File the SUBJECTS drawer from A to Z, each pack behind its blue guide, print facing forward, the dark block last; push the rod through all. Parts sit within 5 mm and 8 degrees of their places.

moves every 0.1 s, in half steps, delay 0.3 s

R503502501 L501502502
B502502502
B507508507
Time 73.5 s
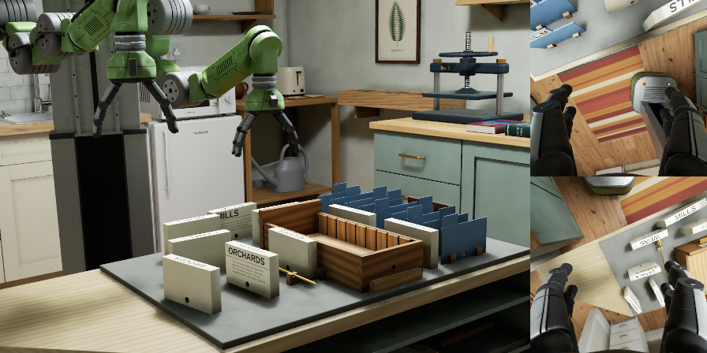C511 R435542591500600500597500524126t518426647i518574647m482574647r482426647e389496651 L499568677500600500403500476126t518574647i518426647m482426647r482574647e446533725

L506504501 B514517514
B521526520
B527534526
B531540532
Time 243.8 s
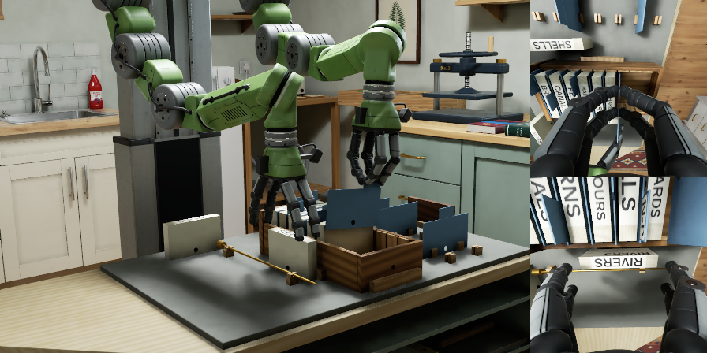C511 R506587568500600500557500418126t518426647i518574646m482574647r482426647e453536624 L549568579491599494557500418000t518507646i518494647m482494646r482507646e525511655

hold
L498500504
L496500505502500499500
L495500503504500500500
L495500503504500500500
L496508505
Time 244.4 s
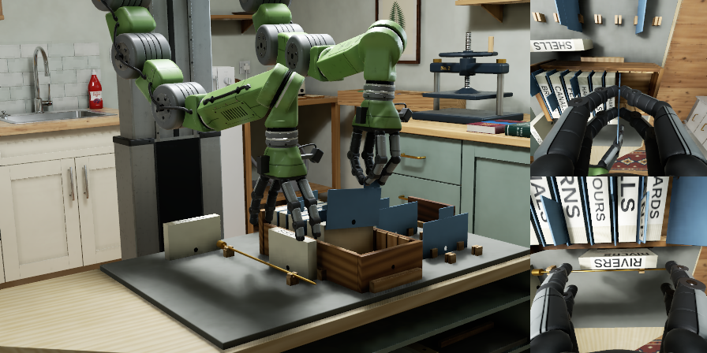C511 R506587568500600500557500418126t518426647i518574646m482574647r482426647e453535624 L549568580491599494557500418000t518507646i518494647m482494646r482507646e525512655

L496518505
L499520503
L502518503
L500512504501500497500
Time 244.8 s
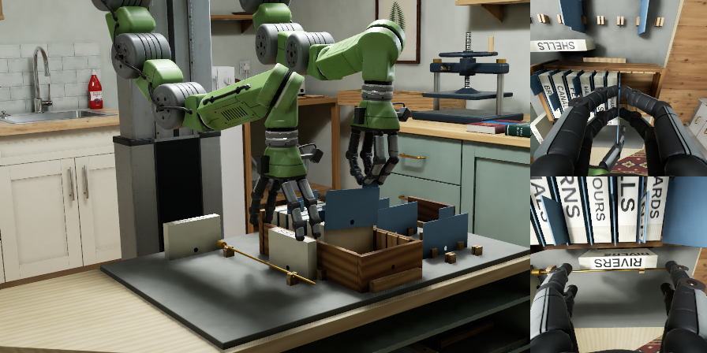C511 R506587568500600500557500418126t518426647i518574646m482574647r482426647e453535624 L548569580492600496557502418000t518507646i518494647m482494646r482507646e524511654

L499508503502502496500
L493506500506500491500
L488506496509500488500
L490504495507500489500
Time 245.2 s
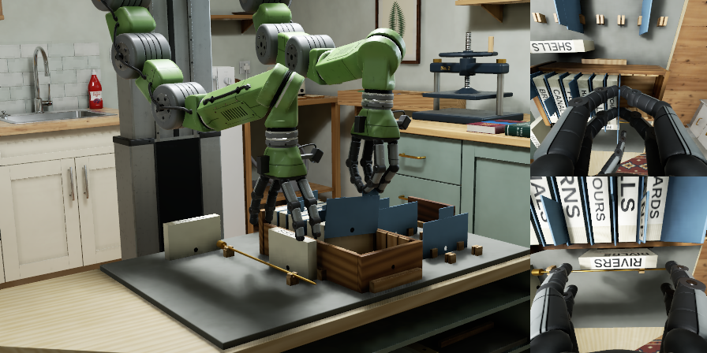C511 R506587568500600500557500418126t518426647i518574646m482574647r482426647e453535624 L549573580492600497557502418000t518507646i518494647m482494646r482507646e524512654

L493504500505500492500
R499502503 L497502502
hold
hold
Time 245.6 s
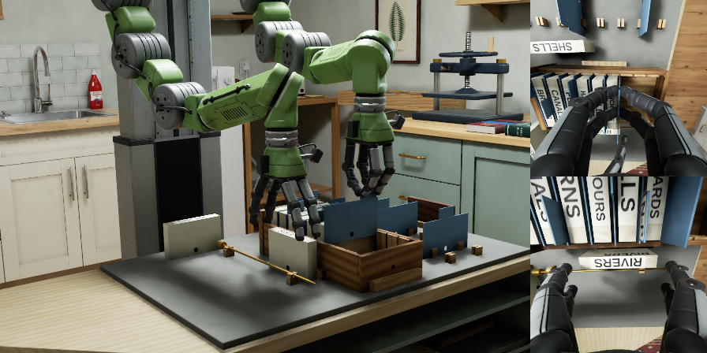C511 R506587568500600500557500418126t518426647i518574646m482574647r482426647e453535624 L547574579499600502557502418000t518507646i518494647m482494646r482507646e522510651

hold
hold
L499504503
R499502503 L499512503
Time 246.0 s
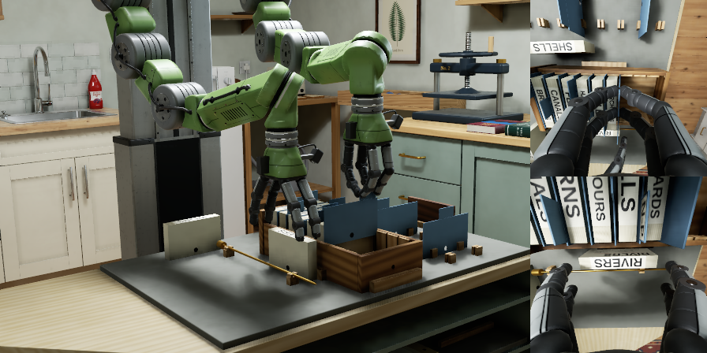C511 R506587568500600500557500418126t518426647i518574646m482574647r482426647e453535624 L547574579501600503557502418000t518507646i518494647m482494646r482507646e522510651

R499512506497500499500 L499522503
R499522506 L499530503
R499528503 L499534503
R501528502t500503500i500496500m500497500r500503500 L498530501t500492496i500511495m500508496r500492497
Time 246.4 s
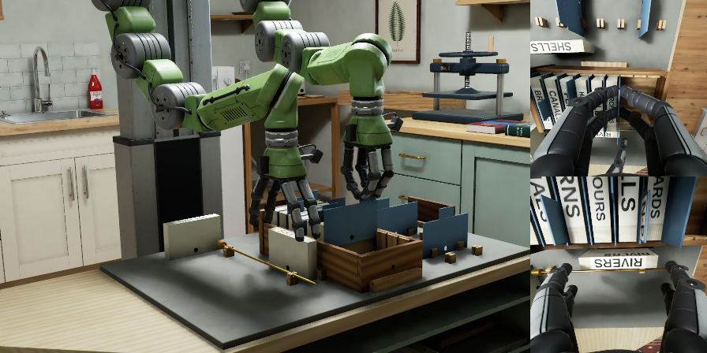C511 R506588568500600500557500418126t518426647i518574646m482574647r482426647e453536624 L547576579501600503557502418000t518507646i518494647m482494646r482507646e522511651

R499522503t500508500i500491501m500492500r500508500 L498522504t500497499i500504498m500503499r500497499
R498510501t500512500i500487500m500488500r500512500 L499510503t500501500i500499500m500499500r500501500
Rt500510500i500501500m500489500r500511500 Lt500502500i500499500m500499500r500501500
Rt500501501i500496502m500500501r500500501 L498502504t500502500i500498500m500498500r500502500
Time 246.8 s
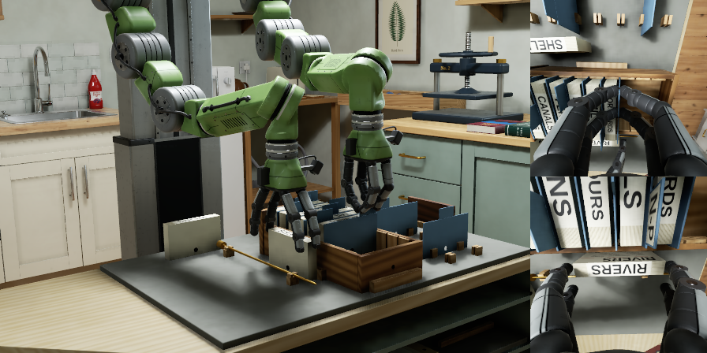C511 R506593569500600499557500418126t518428647i518572646m482572647r482428647e452537625 L547582579500600503557502418000t518507646i518494647m482494646r482507646e522512650

Rt500502502i500487504m500498502r500503502 Lt500502500i500498500m500498500r500502500
Rt500505503i500478505m500492503r500509503 Lt500505500i500493500m500494500r500506500
Rt500508503i500482504m500489503 L499498503r500505500
R499496503t500513503i500482503m500489501r500510501 L499492503
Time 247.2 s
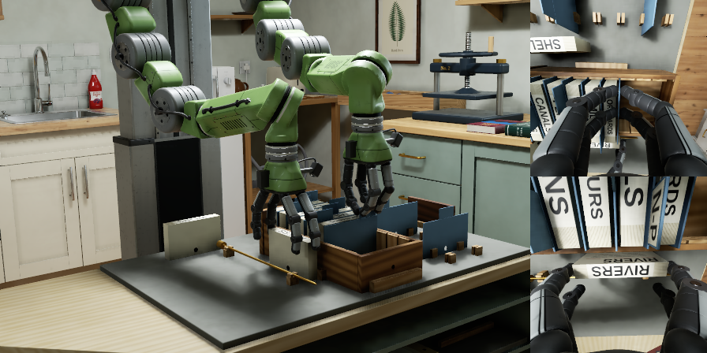C511 R506594568500600499557499418123t518433647i518571646m482563648r482437648e452537625 L547583579501600503557502418002t518510647i518492647m482492647r482509646e522513651

R499480503t500514502i500484502 L499472503
R499458503t500513502 L499450503
R499436503i500482503 L498432504
R499422503 L498422504
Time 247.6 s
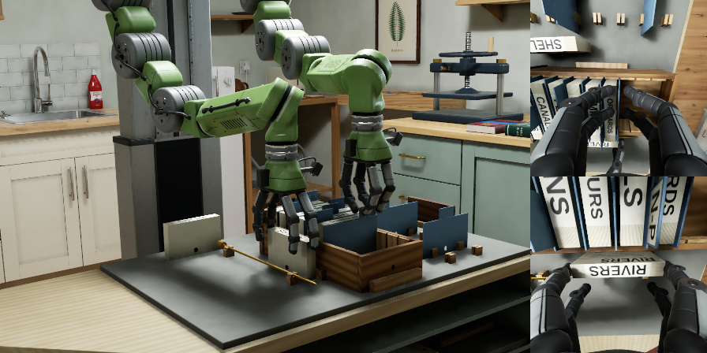C511 R506593569500600499556500417121t518431647i518568647m482551650r482448650e452537625 L547581579501600503557502418013t518514647i518486647m482486647r482514646e522513651

R499416503 L498422504
R500418500 L499430503
R500434500 L501450502
R501454502 L499470503
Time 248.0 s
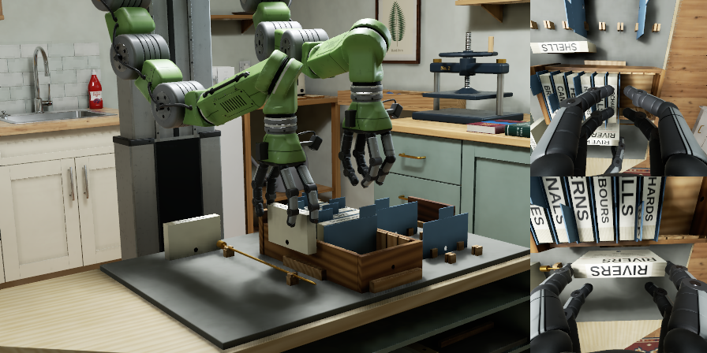C511 R506579569500600499557499418121t518432647i518569646m482549650r482450650e453535624 L547566579501600502557501418013t518514647i518485647m482486647r482514646e521509651

R499476503 L499488503
L499496503
hold
hold
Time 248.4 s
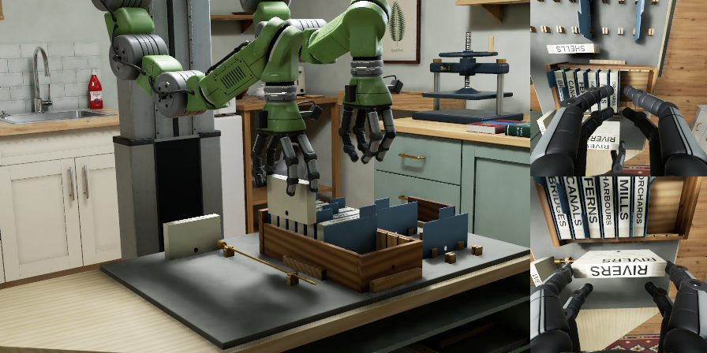C511 R506566569500600499557499418121t518432647i518569646m482549650r482450650e455529622 L547556579501600503557502418013t518514647i518485647m482486647r482514646e522503651

hold
R499504503 L498506504
R499516503e502510496 L499518503e502514499
R499532503e502526496 L499532503e502530496
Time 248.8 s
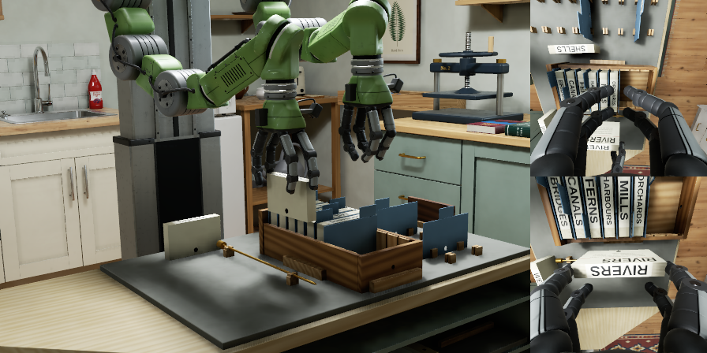C511 R506566568500600499557499418121t518432647i518569646m482549650r482450650e455528622 L547556579501600503557502418013t518514647i518485647m482486647r482514646e522503650

R498546501e502540496 L499546503e503542498
R500552500e502546496 L499554503e502546499
R498554501e502548496 L499556503e502546499
R499548503e502544496 L499550503e502544499
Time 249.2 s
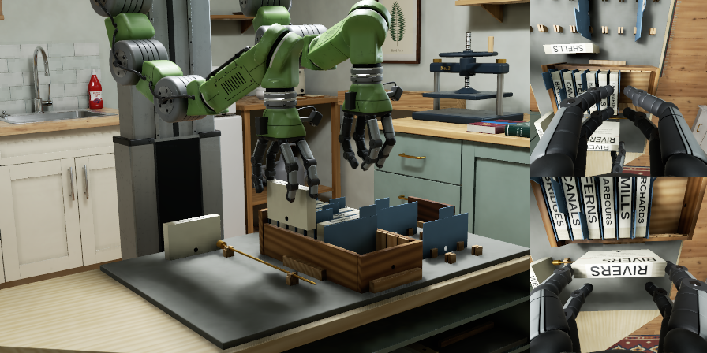C511 R506571569500600499557499418121t518432647i518569646m482549650r482450650e455532622 L547561579501600503557502418013t518514647i518485647m482486647r482514646e522507650

R499544503e502542496 L498544504e502542496
R499538503e504538495 L498538504e502538496
R499528503e504530495 L499528503e502530496
R499512503e504516495 L499512503
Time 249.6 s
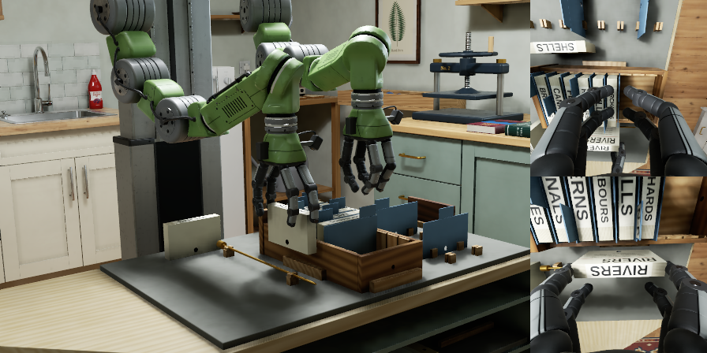C511 R506582568500600499557499418121t518432647i518569646m482549650r482450650e455542622 L547573579501600503557502418013t518514647i518485647m482486647r482514646e522517651

Re504502495
hold
hold
hold
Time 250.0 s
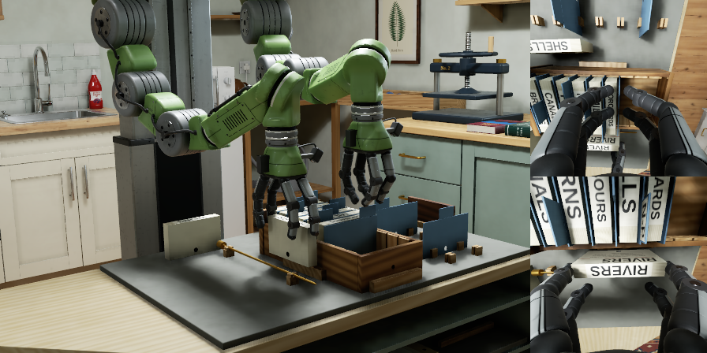C511 R506587568500600499557499418121t518432647i518569646m482549650r482450650e455549622 L547577579501600503557502418013t518514647i518485647m482486647r482514646e522524650

R498496501 L501494502
R498484501 L505486504t500501500i500499499m500499500r500501500
R499462503 L518482510498500501500
R499440503500498500500 L534486517497500502500
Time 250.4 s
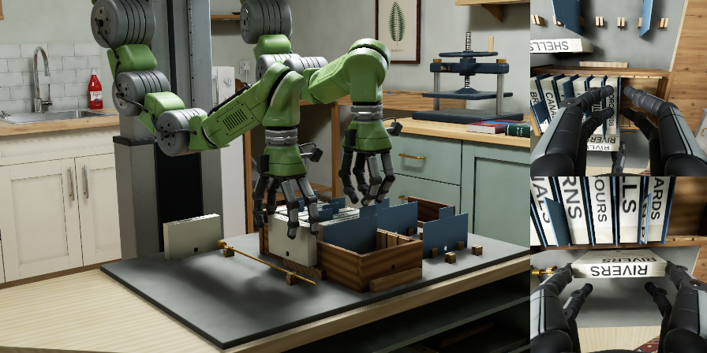C511 R506587569500600499557499418121t518432647i518569646m482549650r482450650e455549622 L547577579501600503557502418013t518514647i518485647m482486647r482514646e522524650

R504424502500496500500 L559498527496500505500m500499500
R511418503500488500500 L580514535494500506500
R529420498500466500500 L594522538494500506500
R549430496501442502500 L600522540494500506500
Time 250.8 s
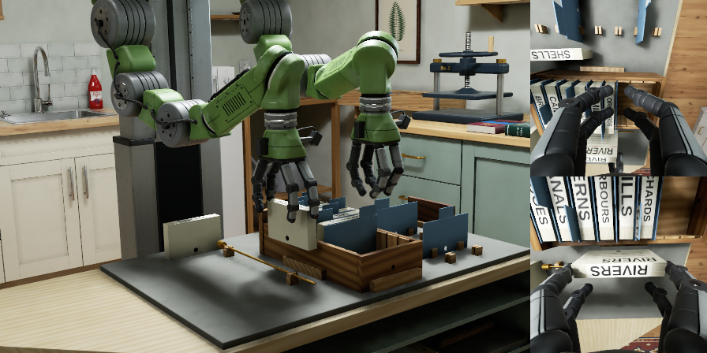C511 R506577568500600499557499418121t518432647i518569646m482549650r482450650e456545621 L552574581500600501557501418015t518515647i518484646m482485647r482515646e524523651

R571454494500418500500 L600522540494500506500
R585480492500400500500 L594522538494498506500
R591500491500392500500 L577518533493498504500
R591510491501392497500 L558512525495500503500
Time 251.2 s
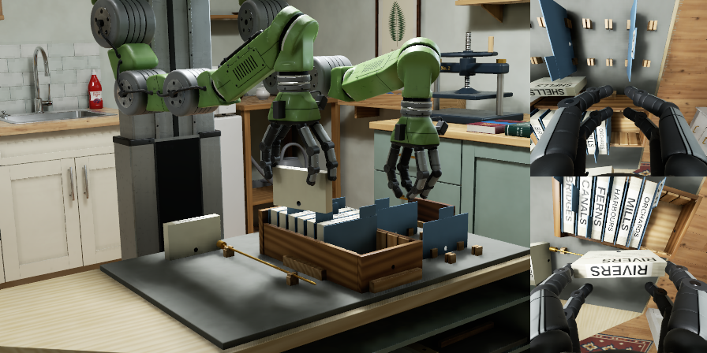C511 R516560567500600500586500448121t518432647i518569646m482549650r482450650e464525617 L575579590494600497557501418015t518515647i518484646m482485647r482515646e538524657

R586516494501398497500 L534506517
R574520494499408498500 L512502509
R551532499498434497500 L500502504
R527546502498460497500t500511502i500480504
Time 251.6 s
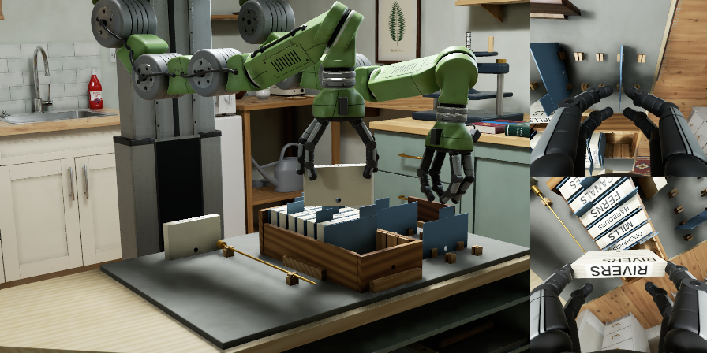C511 R534561565499600501599501516121t518432647i518569646m482549650r482450650e474518613 L589581594490599494557500418015t518515647i518484646m482485647r482515646e545523659

R508554505499480498500
R499550506
R493534504
R493518504
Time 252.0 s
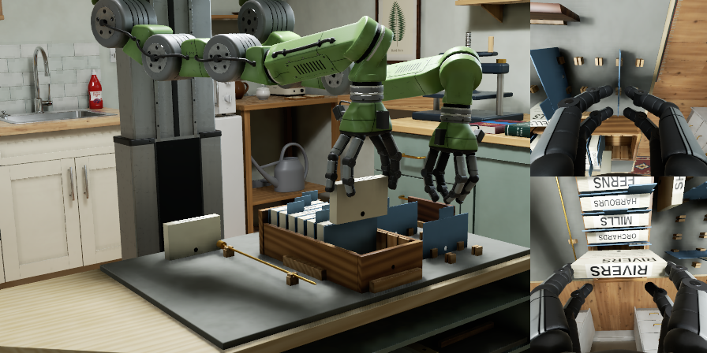C511 R544570565499600500582501557121t518432646i518569646m482549650r482450650e483511612 L590582595491599494557500418015t518515647i518484646m482485647r482515646e546522659

hold
hold
hold
hold
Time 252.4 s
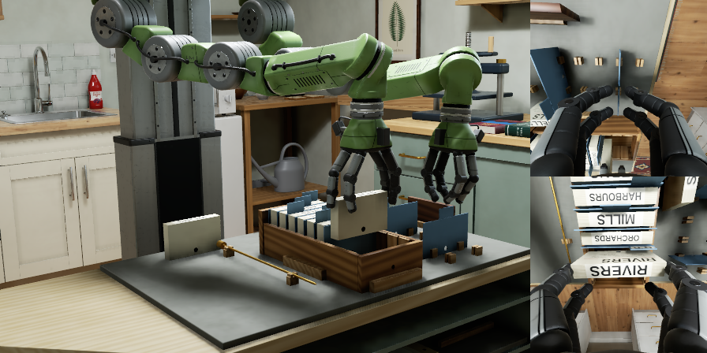C511 R544575565499600500582501557121t518432646i518568646m482549650r482450650e482515612 L590582595491599494557500418015t518515647i518484646m482485647r482515646e546522659

hold
R492500502 L494500501
hold
hold
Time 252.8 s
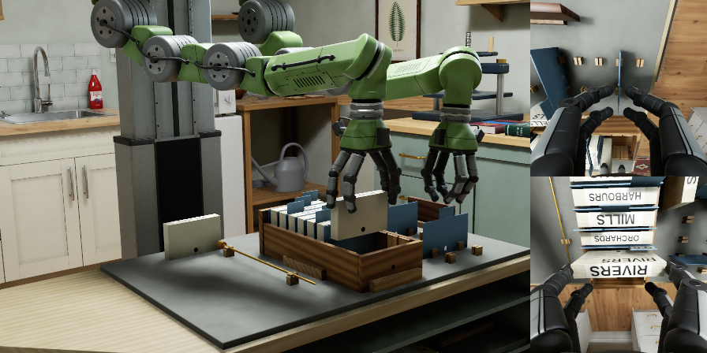C511 R544575565499600500582501557121t518432646i518568646m482549650r482450650e482515612 L590582595491599494557500418015t518515647i518484646m482485647r482515646e546522659

Re498474497
Re498474497
R495498503
hold
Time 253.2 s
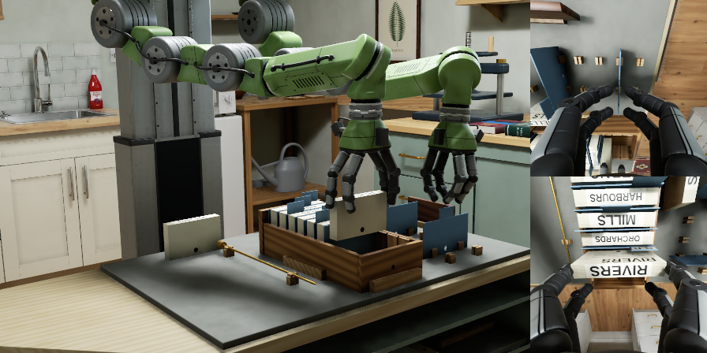C511 R544575565499600500582501557121t518432646i518568646m482549650r482450650e482515612 L589582595491599494557500418015t518515647i518484646m482485647r482515646e546523659

hold
R493500504
R491500505501500497500
R491502508
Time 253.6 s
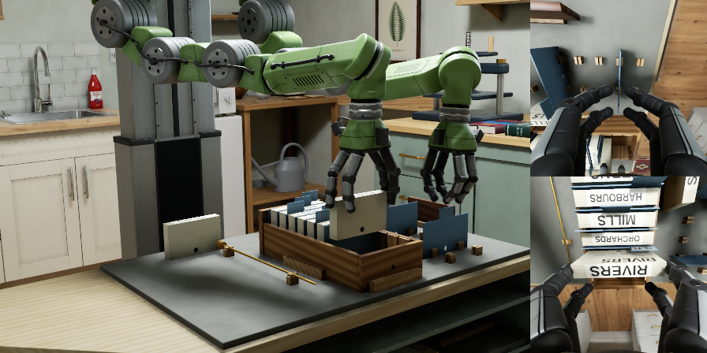C511 R544575565499600500582501557121t518432646i518568646m482549650r482450650e482514612 L589582595491599494557500418015t518515647i518484646m482485647r482515646e546523659

R489506509499500498500
R493512507
R495516503
R497516502
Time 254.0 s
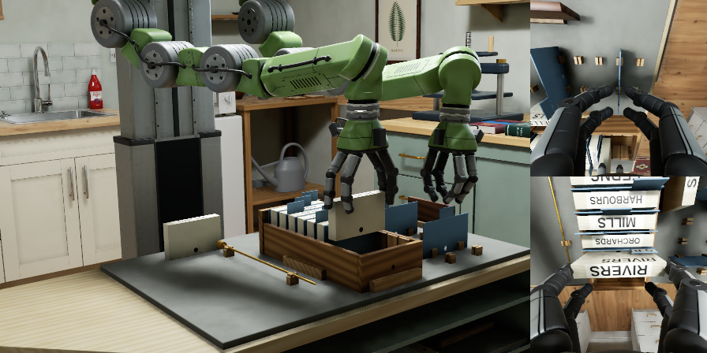C511 R543575566501600500582499557121t518432646i518568646m482549650r482450650e481516613 L589582595491599494557500418015t518515647i518484646m482485647r482515646e546523659

R497512502 L497500502
hold
R494502501
hold
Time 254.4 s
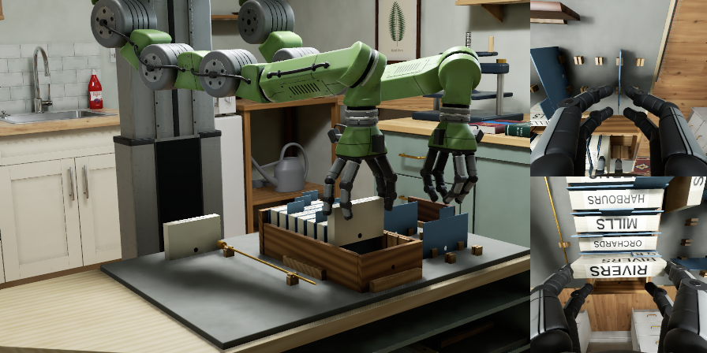C511 R543579566501600500582500557121t518432646i518568646m482549650r482450650e480518614 L589582595491599494557500418015t518515647i518484646m482485647r482515646e546523659

R497500502
hold
hold
hold
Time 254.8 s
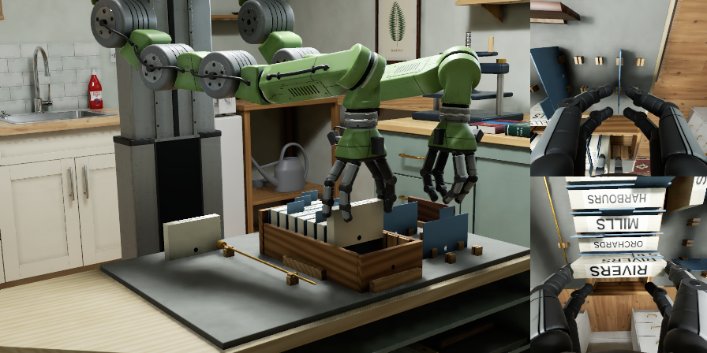C511 R542579566501600500582500557121t518432646i518568646m482549650r482450650e480519614 L589582595491599494557500418015t518515647i518484646m482485647r482515646e546523659

R495504503
R495510503 L494502501
R494520501 L494510501
R496528500 L496520500
R496532500 L496526500
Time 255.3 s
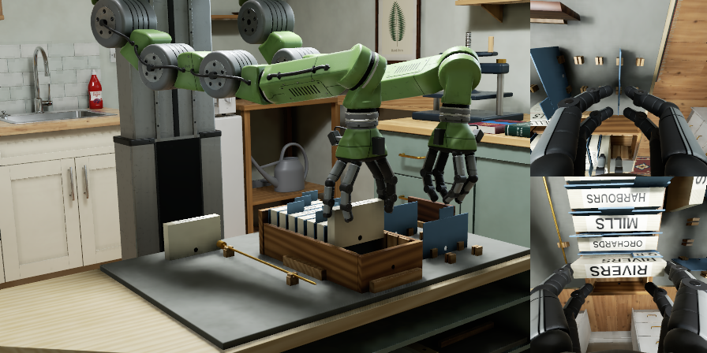C511 R542580567501600500582500557121t518432646i518568646m482549650r482450650e480519614 L589582595491599494557500418015t518515647i518484646m482485647r482515646e546523659

R497530502t500508502i500486503 L496526500t500497500i500502500m500503500r500498500
R497520502t500503501i500495501 L497518502t500495500i500504500m500505500r500495500
R497508502t500499500i500501500m500501500r500499500 Lt500495500m500505500
R495502503t500499500i500501500m500502500r500498500 L498502504t500495500i500504500m500505500r500495500
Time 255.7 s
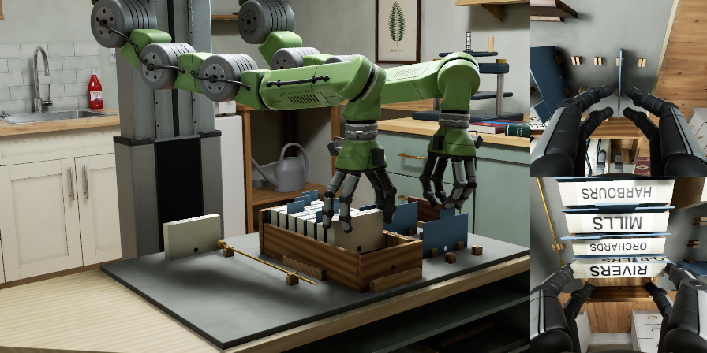C511 R542585566500600500582500557121t518432646i518568646m482549650r482450650e480521614 L589585595491599494557500418015t518515647i518484646m482485647r482515646e546524659

Rt500498500i500502500m500503500r500497500 Lt500495500i500504500m500505500r500495500
Rt500498500i500502501m500503501r500497501 L497500502t500495500i500504500m500505500r500495500
Rt500495499i500504500m500509500r500491500 Lt500496500i500504500m500505500r500495500
Rt500495500i500503501m500517499r500484499 Lt500500499i500504500m500501499
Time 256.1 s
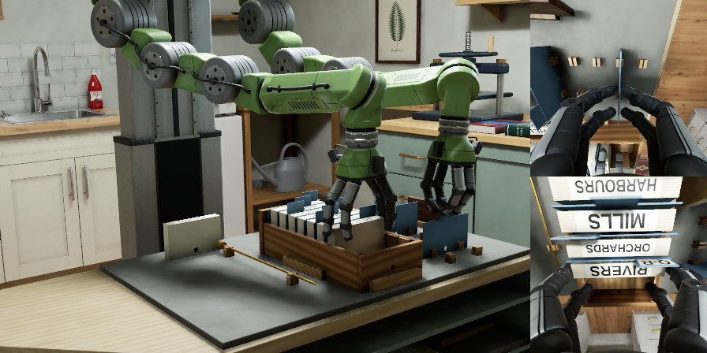C511 R542588566501600500582500557125t518430646i518571646m482550650r482450650e480522614 L589588595491599494557500418006t518510647i518488646m482490647r482511646e546525659

R497498502t500497500i500501500m500517497r500483497 Lt500497499i500501499m500504498r500498499
R497496502t500500501i500499501m500513497r500488497 Lt500494497i500506497m500509496r500493497
R497490502t500502501r500493498 Lt500490496i500510495m500514494r500489494
R495472503m500504498 L497492502t500489495i500513494m500516493r500487493
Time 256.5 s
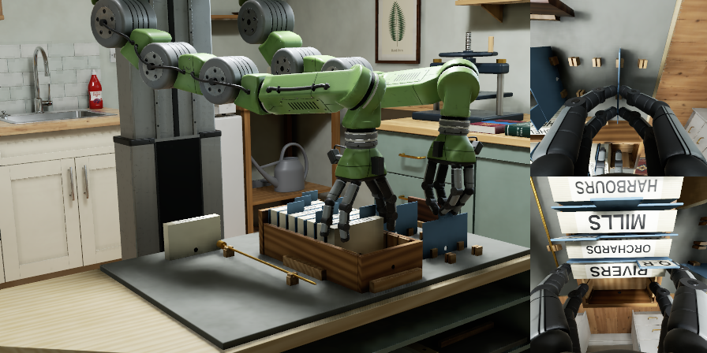C511 R542588566501600500582500557126t518425645i518575646m482560650r482440650e480522614 L589588595491599494557500418000t518507647i518491647m482492648r482507647e546525659

R492456502m500502499r500498499 L497482502
R489452502e496478498 L492460498e502492496
R484456501t500503500i500497500m500498500r500502500 L482440494498500501500r500488494
R477472500t500509500i500492500m500492500r500507500 L465428482
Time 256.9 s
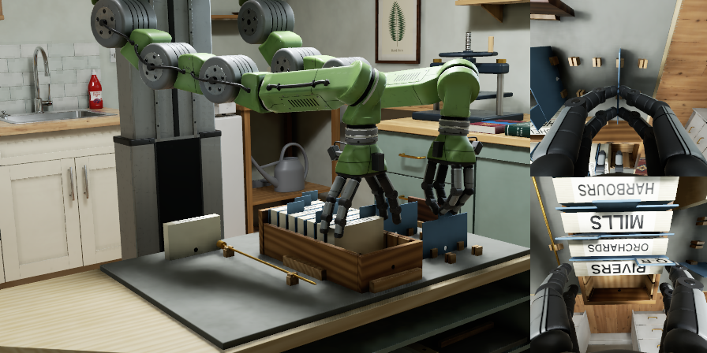C511 R542584566501600500582500557126t518425647i518574647m482573647r482427647e479521614 L589587594491599494557500418000t518505647i518492646m482493647r482506646e546525659

R471488499t500512500i500489500m500489500r500511500 L443426469499500503500
R462498500t500511499i500489499m500489499r500510499 L422434454499500506500
R454500498t500508499i500490499m500490499r500510499 L409446443497500507500
R444500497t500506500i500489500m500489500r500511500 L404468439497500507500
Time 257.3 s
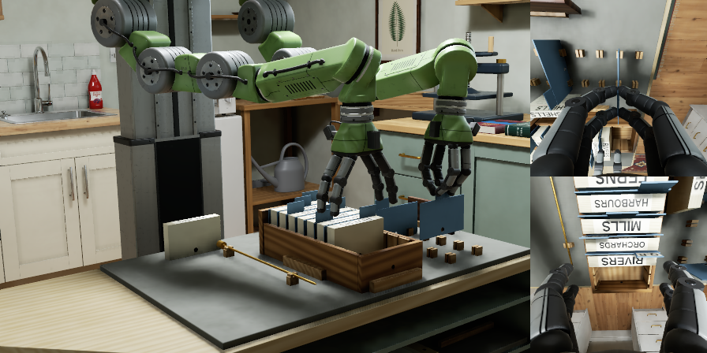C511 R539576566501600500582500557120t518432647i518568647m482568647r482432647e477521614 L584574591490599492557499418000t518505647i518492646m482493647r482506646e543521657

R437498497t500505500i500488500m500488500r500512500 L401486439496502505500
R432498497t500506500i500488500m500488500r500512500 L403498442496502505500
R429498495t500507500i500488500m500488500r500511500 L413500446494500506500
R424498495t500508500i500488500m500488500r500512500 L431506460
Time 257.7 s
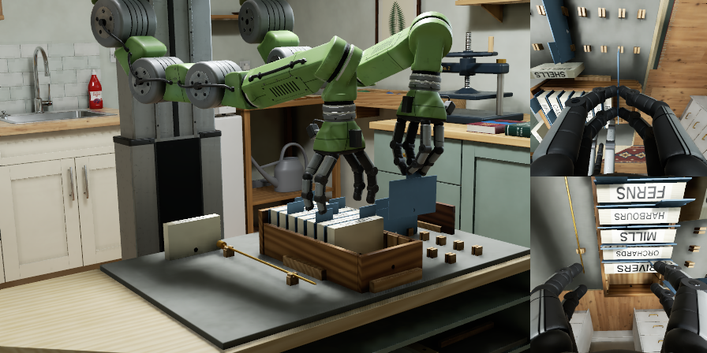C511 R531576565501600500582499557098t518442646i518556646m482556646r482444647e471525615 L567564580487599491557500418000t518505647i518492646m482493647r482506646e537518652

R425498497t500508500i500488500m500488500r500512500 L449510475498500504500
R425500497t500509500i500488500m500488500r500512500 L469514491
R427500496t500509500i500488500m500488500r500512500 L485518502
R425500497t500510500i500495500m500495500r500505500 L494514506
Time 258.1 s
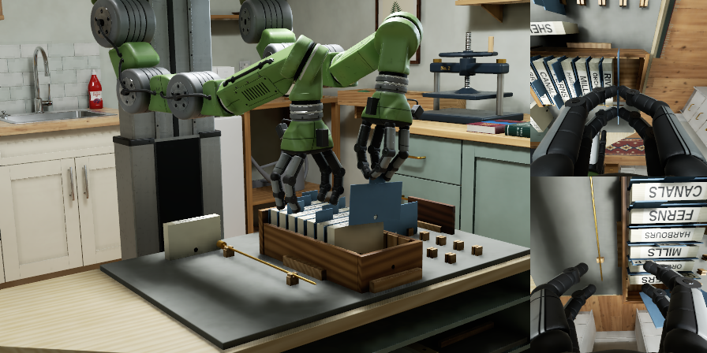C511 R516575564501600499582499557075t518451646i518541647m482541647r482458647e461530618 L549564569483598489557500418000t518505647i518492646m482493647r482506646e529518646

R424498495t500512500i500495500m500495500r500505500e460490511 Le498484504
R424498495t500512500i500497500r500504500 Le499480503
R425498497t500501500i500495499m500495499r500506499
R427498496t500504499i500489498m500490498r500511498
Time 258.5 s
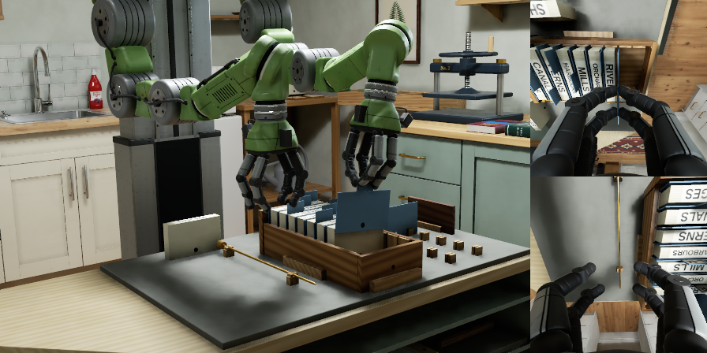C511 R500574563501600499582499557051t518462646i518529647m482528647r482471647e451533621 L544567567482598488557500418000t518505647i518492646m482493647r482506646e527520646

R431498495t500501500i500499500m500499500r500501500
R437500497t500505499i500497499m500497499r500503499
R442500498t500503501i500505501m500505501r500495501
R450498498
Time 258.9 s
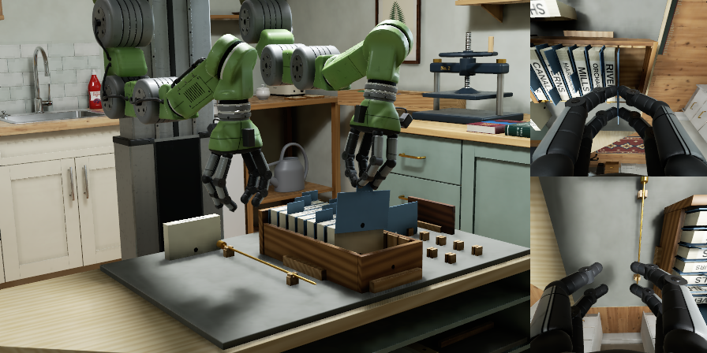C511 R483574562501600500582499557037t518470646i518523646m482523646r482477646e442532625 L544567567482598488557500418000t518505647i518492646m482493647r482506646e527518646

R460498499501500502500
R469500500
R477502500
R484500501
